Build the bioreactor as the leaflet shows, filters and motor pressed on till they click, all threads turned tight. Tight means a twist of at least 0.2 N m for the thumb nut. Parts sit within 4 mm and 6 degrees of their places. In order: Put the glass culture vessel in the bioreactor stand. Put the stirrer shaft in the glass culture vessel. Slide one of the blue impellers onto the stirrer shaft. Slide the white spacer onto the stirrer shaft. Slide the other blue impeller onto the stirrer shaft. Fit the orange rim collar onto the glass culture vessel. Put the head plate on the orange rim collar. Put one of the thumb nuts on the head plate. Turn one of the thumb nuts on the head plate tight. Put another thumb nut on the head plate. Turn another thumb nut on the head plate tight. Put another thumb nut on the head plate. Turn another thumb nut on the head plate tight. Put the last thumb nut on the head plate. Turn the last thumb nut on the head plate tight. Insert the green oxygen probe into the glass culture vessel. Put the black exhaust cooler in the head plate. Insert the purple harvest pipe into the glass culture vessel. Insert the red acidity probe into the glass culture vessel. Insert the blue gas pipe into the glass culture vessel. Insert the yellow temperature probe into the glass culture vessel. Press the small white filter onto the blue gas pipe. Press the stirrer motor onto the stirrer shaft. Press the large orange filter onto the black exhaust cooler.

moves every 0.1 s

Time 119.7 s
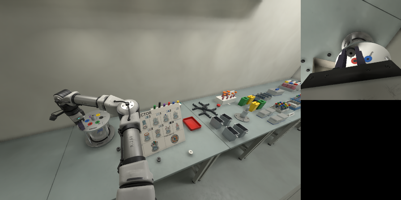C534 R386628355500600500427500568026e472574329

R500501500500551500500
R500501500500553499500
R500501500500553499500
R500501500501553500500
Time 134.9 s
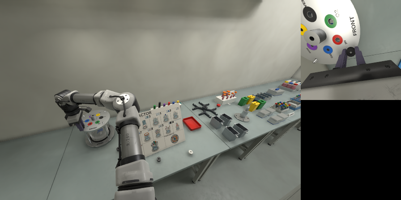C534 R386629355500600500525500403025e471564327

R501501501500524500500
R501501501500504500500
R501500500500487500500
R500499499500469500500
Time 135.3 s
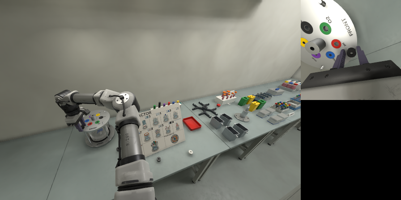C534 R386629356500600500514500401035e471564326

R500500500500455500500
R499500500499449500500
R500500500499449500500
R500500499500448500500
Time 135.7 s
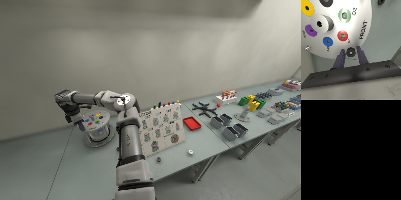C534 R386629355500600499575500434035e471566327

R500500500500448500500
R499500500500448500500
R499500500499448501500
R500500500499448501500
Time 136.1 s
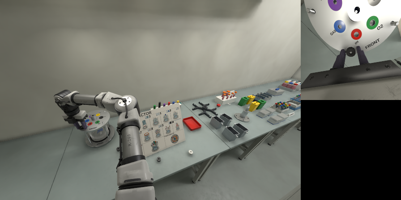C534 R386629355500600499600500505035e471569328

R500500500500449500500
R500500500500449500500
R500500500500448500500
R500500500500448500500
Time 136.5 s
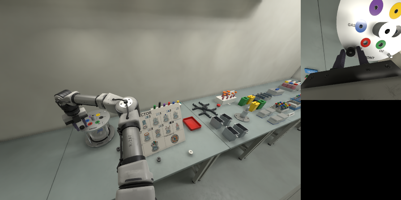C534 R386629356500600500569500573035e472571328

R500500500499448500500
R500500500499448500500
R500500500500448501500
R500500500500449501500
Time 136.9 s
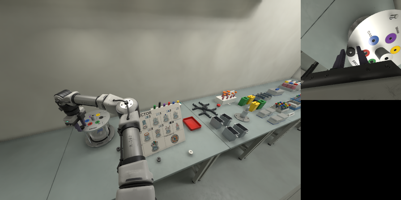C534 R386629355500600500498500600035e472572328

R500500500499451500486
R500500500500462500500
R500500500500475500500
R500500500500488500500
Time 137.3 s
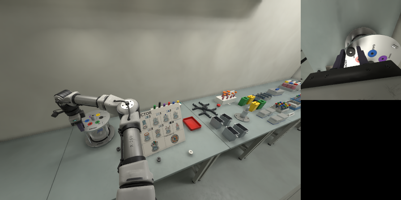C534 R386629355500600500445500583030e472573329

R500500500500496500500
hold
hold
R500500500500500500495
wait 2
R500500500500508500500
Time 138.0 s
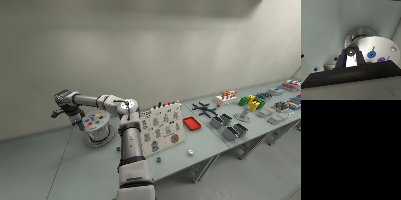C534 R386629356500600500442500581026e472574329

R500500500500518500500
R500500500500532500500
R500501500500544500500
R500501500500550500500
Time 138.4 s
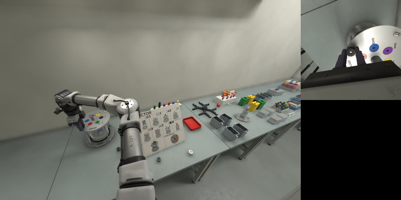C534 R386629355500600499482501598026e472573328

R500501500501551500500e501499500
R500501500501551499500
R500501501500551499500
R500501501500551500500
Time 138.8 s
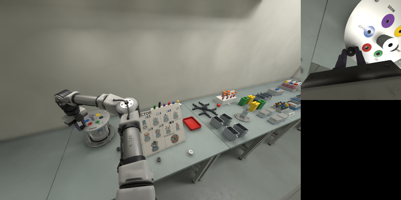C534 R386629355500600499555501584026e472572328

R500501501501551500500
R500501501501551499500
R500501501501551499500
R500501501501551499500
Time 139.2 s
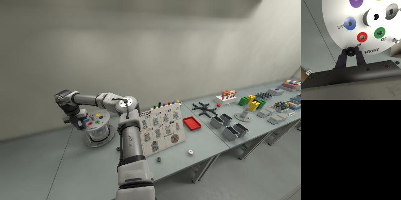C534 R386629355499600499597501523026e472570328

R501501501501551499490
R501501501501551499500
R501501501500551499500
R501501501500551499500
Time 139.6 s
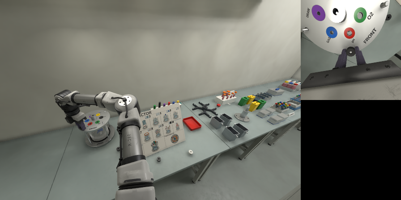C534 R386629355499600500587501450026e472567328

R501501501500549499500
R501501501500538499500
R502501501500524499500
R502501501500512499500
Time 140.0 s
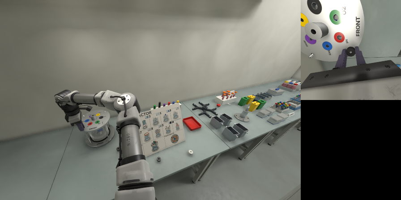C534 R386629355499600500547501412026e471565327

hold
hold
R500500500500500500500
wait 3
R501500500500500500512
hold
hold
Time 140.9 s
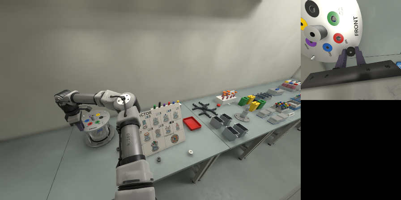C534 R386629355499600500544501410026e472565327

hold
R500500500
hold
hold
hold
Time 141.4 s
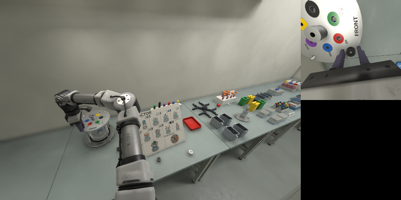C534 R386629355499600500544501410038e472565327

hold
R501494501500500499500
R503485501500499499505
R509474499500498499500
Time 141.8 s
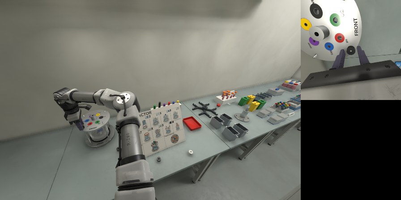C534 R387625355500600500545500410038e471563326

R518468497500496500500
R533474493500493500500
R546485490500491500500
R556495488499489500500
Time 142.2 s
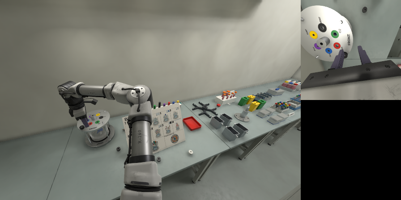C534 R402615352499600501554501416043e485556326

R560499487499487500500
R562501486499486499500e562503493
R563501486499486499500e562515492
R563501487499487500500e562513486
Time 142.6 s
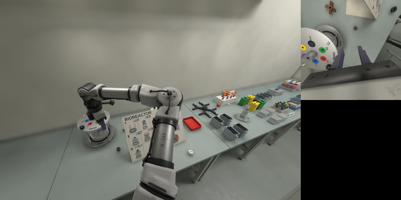C534 R429616346500600500570500428043e512557323

R563501487500487500500e560507479
R563501486500486499500e558506474
R562501486500486499500
R557505488499488500500
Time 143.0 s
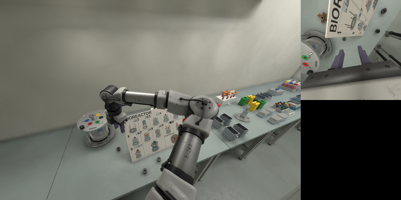C534 R455616340500600501583500444043e537559312

R553510489499489500500
R550521490500489500500
R548532489500489500500e537514466
R547538489499490499500
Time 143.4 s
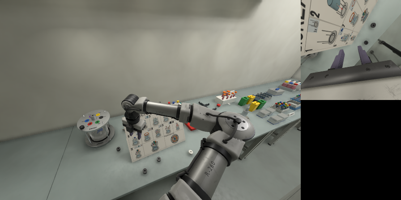C534 R477627336500600501591500458043e556565298

R548539489500490499500
R548539490500489500500
R548538489500489500500
R546537490500490500500
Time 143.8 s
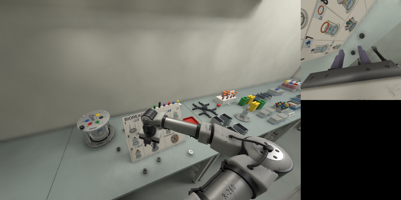C534 R498644331501600501596500472043e569574281

R542536491500491500500
R529536493500494500500
R515534496501497500500
R506526499
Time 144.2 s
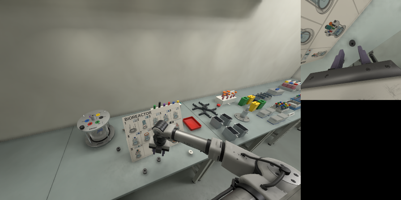C534 R509659329500600501598500480043e574582270

R502516500500500499500
R500508500
R499504500500500500500
hold
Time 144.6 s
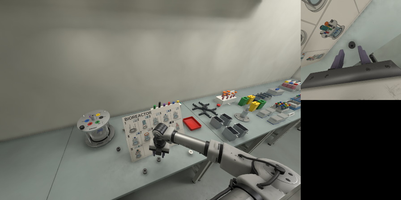C534 R509662329501600501598500480043e574584270

hold
hold
R502506500
R503514500
R503522499
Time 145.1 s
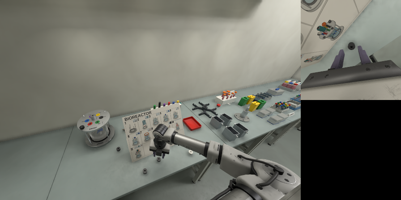C534 R510665329501600501598499480043e574585270

R502526499
R500523499e499515501
R500517500e499512501
R500509500e500506500
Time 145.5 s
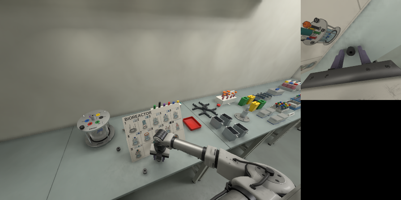C534 R510675328501600501598499480043e574591270

Re500502500
hold
R500499500500500500460
R500500500500500500460
R500500500500500500460
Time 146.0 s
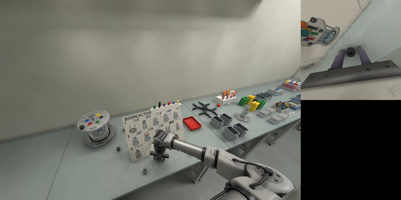C534 R510675328501600501598499480043e574591270

hold
hold
R500500500500500500472
hold
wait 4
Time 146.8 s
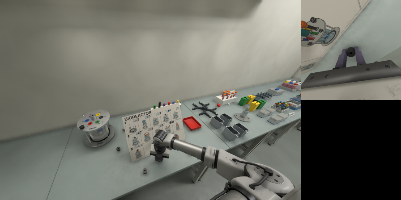C534 R510675328501600501598499480026e574591270

R500493500
R500484501
R499471501500499500500
R498460502500497500500
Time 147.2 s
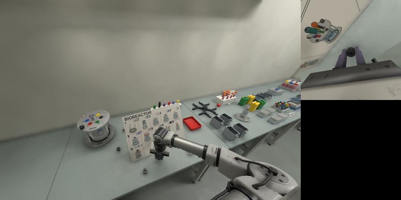C534 R510668329501600501598500481026e574587270

R492454506499492500500
R486452510499488500500
R481451514500483500500e491479519
R477450516500479500500
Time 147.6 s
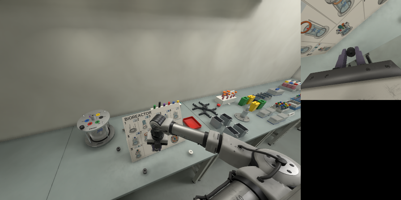C534 R504648332501600501600499498026e572577275

R471451519500476500500
R468453522500474500500
R466453522500472500500
R467453522500471500500
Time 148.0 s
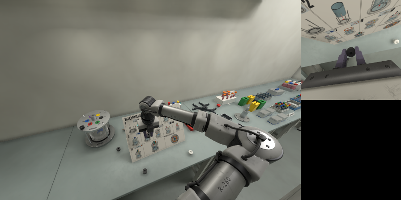C534 R491627341500600501593499536026e564568288

R467454522500472500500
R467456522500473500500
R466464523501472500500
R465474523501471500500
